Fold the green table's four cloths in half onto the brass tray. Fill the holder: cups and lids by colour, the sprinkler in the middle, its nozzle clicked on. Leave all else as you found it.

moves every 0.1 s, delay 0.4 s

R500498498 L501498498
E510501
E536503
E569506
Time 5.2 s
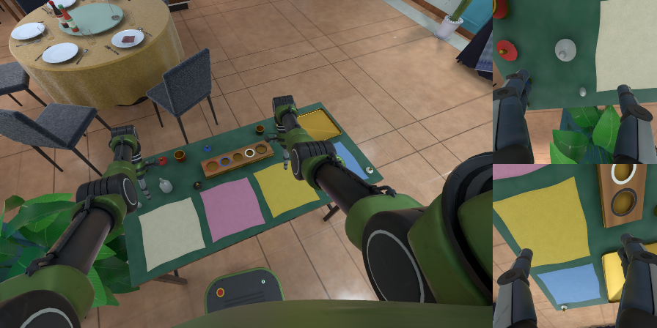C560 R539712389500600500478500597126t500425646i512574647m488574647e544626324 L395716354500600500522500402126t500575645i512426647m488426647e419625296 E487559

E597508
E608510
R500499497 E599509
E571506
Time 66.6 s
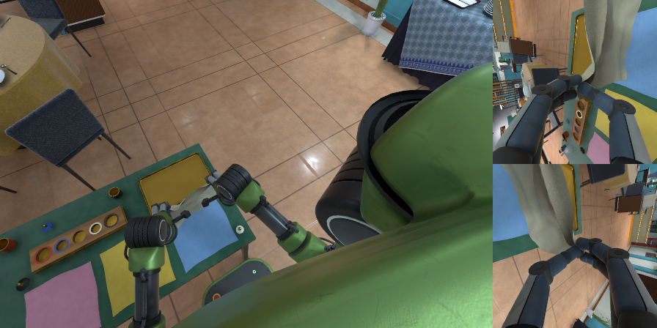C561 R470683332449564557465424555000t500501644i512510646m488514643e557655258 L432682308470564571535577446000t500513642i512502645m488497642e449656195 E468560

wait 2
R497500502 L496500502
R492500506 L492500506
R486501510 L486501511
R482502513 L481502514
R479503515 L479503517
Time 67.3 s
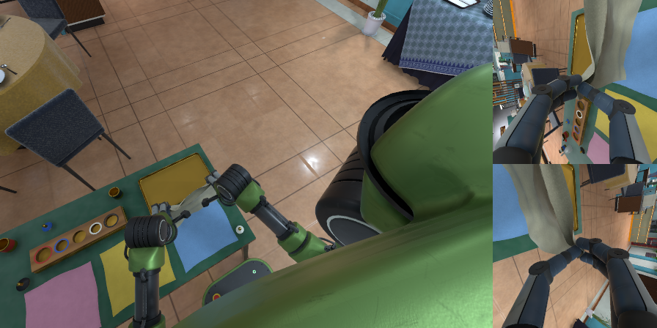C561 R470683332449564557465424555000t500501644i512510646m488514643e557655258 L432682308470564571535577446000t500513642i512502645m488497642e449656195 E468560

R479504516 L478504517500501500500
R479505516 L479505517
R480505516501501500500 L479506517
R480506517 L480507517
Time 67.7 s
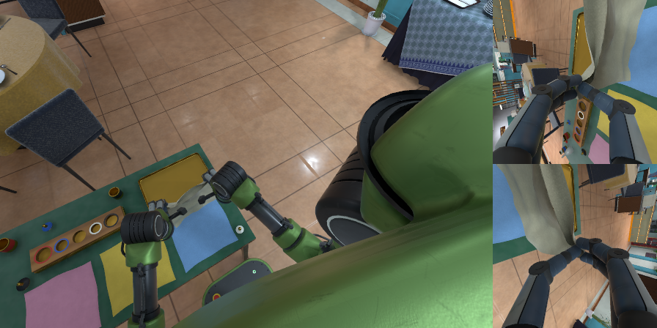C561 R466683335449564557465424555000t500501644i512510646m488514643e553656262 L428683311470564571535577446000t500513642i512502645m488497642e449657199 E468560

R481507517 L481508517
R482509517 L482509517
R483510517 L482510518
R484513517 L483513517
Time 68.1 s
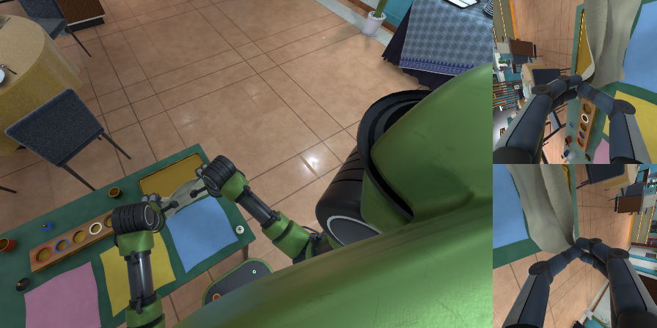C561 R459685341450564558465424555000t500501644i512510646m488514643e546657267 L420685317470564571534576446000t500513642i512502645m488497642e449657206 E468560

R485516515 L485515516
R486518515 L487518515
R487518514 L487518515
R487516516 L486516516
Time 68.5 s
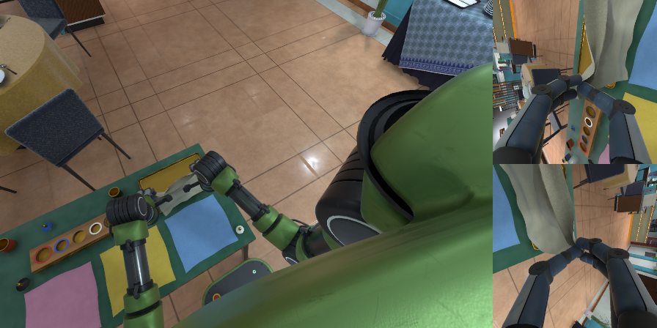C561 R452688347450564558466423554000t500501644i512510646m488514643e540658272 L414688323470564571534576446000t500514642i512502645m488497642e448658212 E468560

R487513518 L486513518
R486509521 L486509520
R486506522 L485506521
R485503523 L485503522
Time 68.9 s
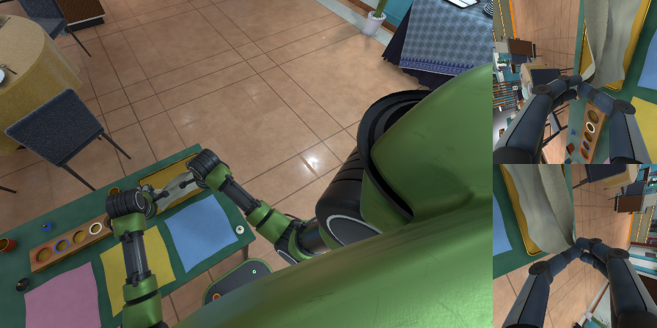C561 R447694352450564558466423555000t500501644i512510646m488514643e535657276 L409694329470564571534576446000t500513642i512502645m488497642e446658218 E468560

R486502523 L486502522
R487500522 L487501522
R489500519 L489500520
R492499515 L492500516
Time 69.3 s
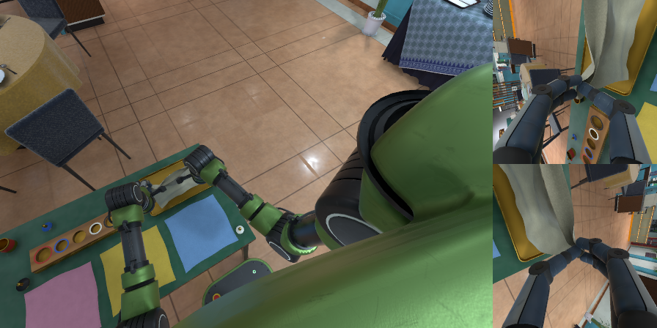C561 R442698359450564558466423555000t500501644i512510646m488514643e530656281 L404698336470564571534577446000t500513642i512502645m488497642e443657225 E468560

R494499510 L495499510
R497499505 L497499505
R499499502
hold
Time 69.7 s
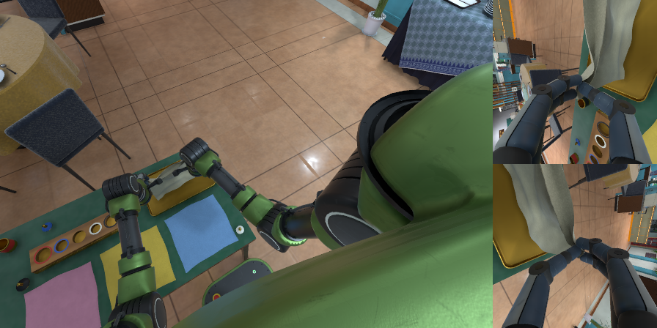C561 R437698367450564558466423555000t500501644i512510646m488514643e524655286 L399699343470564571534577446000t500513642i512502645m488497642e440655232 E468560

hold
hold
L501499500500501500500
hold
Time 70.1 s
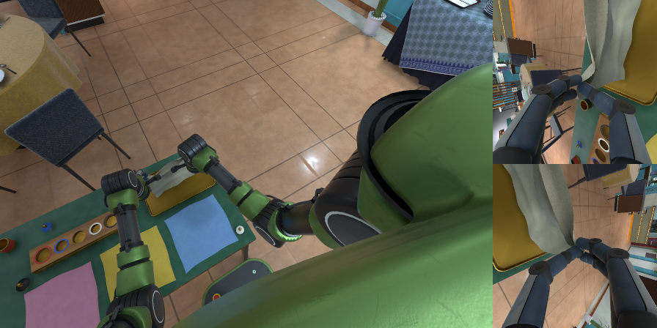C561 R436698370450564558466423555000t500501644i512510646m488514643e522654288 L397699346470564571534576446000t500513642i512502645m488497642e439654235 E468560

hold
hold
hold
R503499496 L503499495
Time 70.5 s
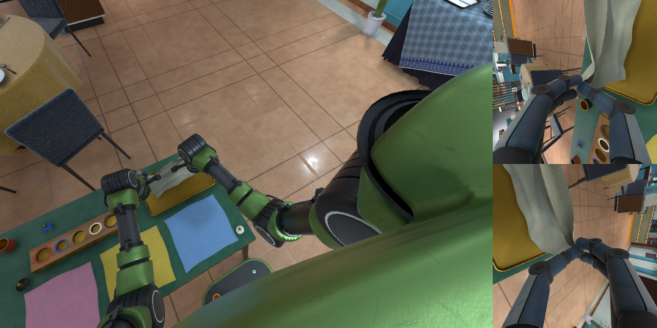C561 R436698370450564558466423555000t500501644i512510646m488514643e521654289 L397699346470564571534577446000t500513642i512502645m488497642e439654235 E468560

R506499492 L506499492
R510500487500500501500 L510500487
R513500484 L513500484500500501500
R514500482 L514500482
R515500482 L514500482
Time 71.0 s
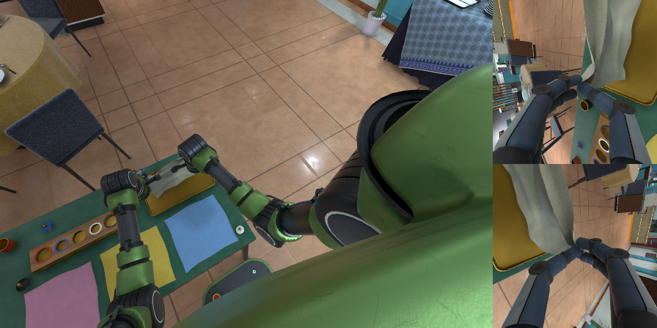C561 R436698369450564558466423555000t500501644i512510646m488514643e522654288 L398699346471564571534576445000t500513642i512502645m488497642e439654235 E468560

R514502482 L513501482
R513504482 L512504482
R510509484 L510508485
R508514488 L508513488
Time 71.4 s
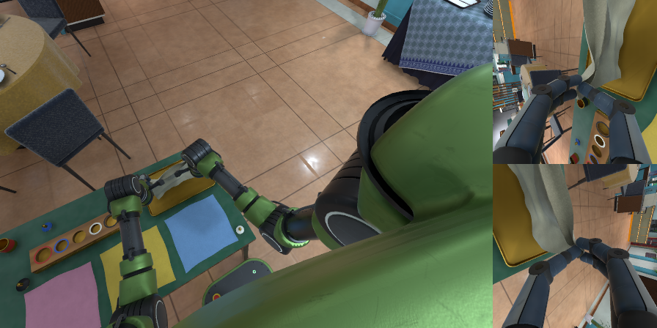C561 R440699365449564558466423555000t500501644i512510646m488514643e526655284 L402699341471564571533577445000t500513642i512502645m488497642e441656230 E468560

R503515495 L504515495
R500515501 L500515501
R495511509 L495511509
R492507514 L491507514
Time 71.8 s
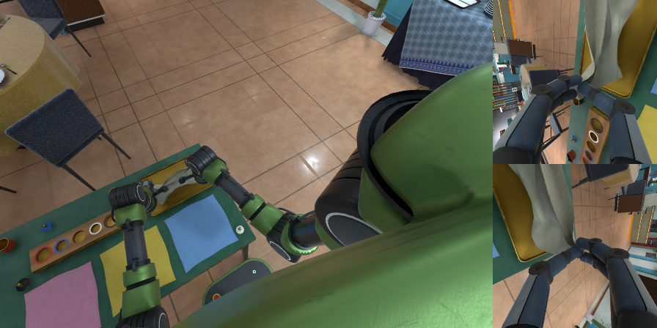C561 R444701359449564558466423555000t500501644i512510646m488514643e531657280 L405701336470564571533577445000t500513642i512502645m488497642e443657224 E468560

R489503517 L489503517
R489501518 L489501518
R489500518 L489501518
R489501518 L489501518
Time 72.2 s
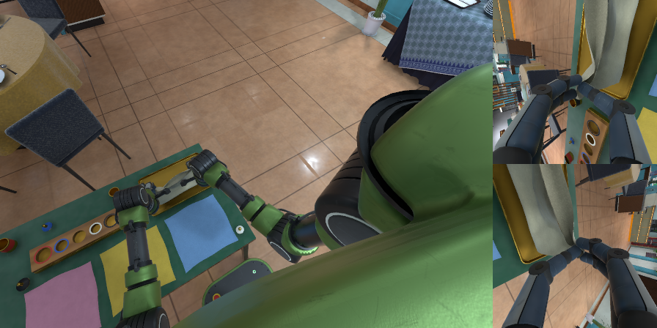C561 R443706360449564558466423555000t500501644i512510646m488514643e531657280 L405705337470564571533577445000t500513642i512502645m488497642e443657224 E468560

R489502518 L489502518
R490504518 L489504518
R490506518501500501500 L490506517501501501500
R490508517 L490508516
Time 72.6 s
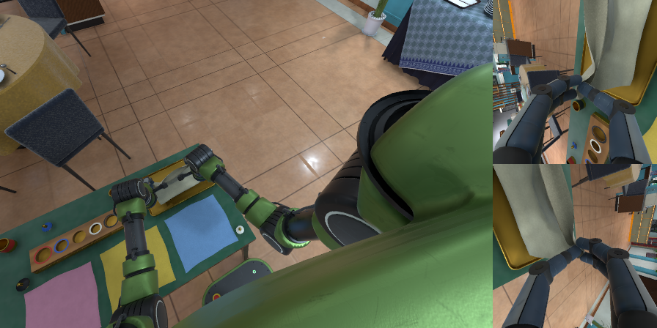C561 R440706366449564558466423555000t500501644i512510646m488514643e526656284 L401706343471564571533577445000t500513642i512502645m488497642e441656230 E468560

R490510515502500501500 L491510515502500501500
R491510514 L491510515
R492511513 L492511513502500501500
R493510512501500501500 L493510512
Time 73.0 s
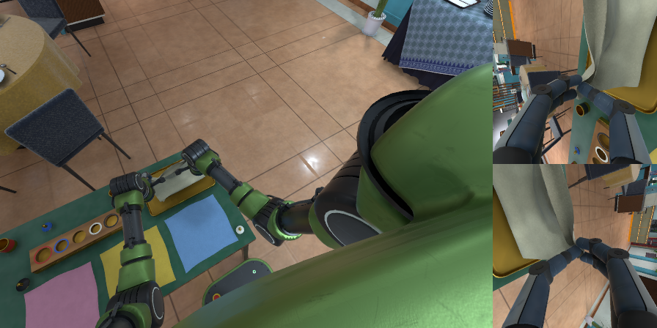C561 R436708373449563559467423554000t500501644i512510646m488514643e521654289 L397708349471563572533577445000t500513642i512502645m488497642e438654237 E468560

R495509509 L495509508
R497506506501500501500 L496506506
hold
hold
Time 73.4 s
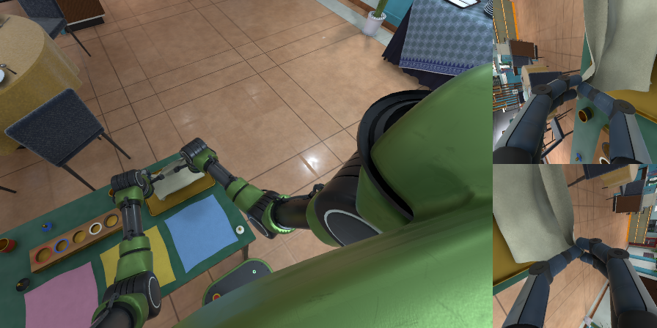C561 R432712378449562560467422553000t500501644i512510646m488514643e517652294 L394712354470562573532578447000t500513642i512502645m488497642e436652242 E468560

hold
R500499499
hold
hold
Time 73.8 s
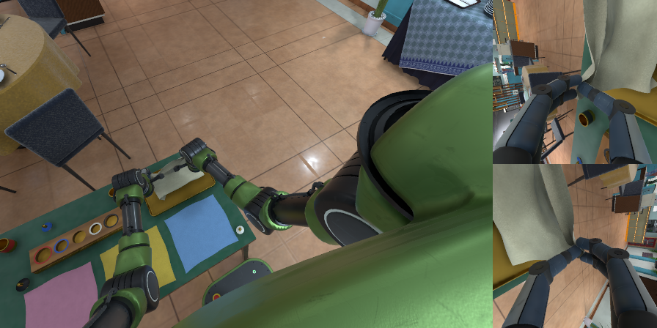C561 R431714380448561560468421553000t500501644i512510646m488514643e515650296 L393714356470561573532579447000t500513642i512502645m488497642e435650245 E468560

hold
hold
L501499499
R501497499 L501498499
R501493500 L500493499
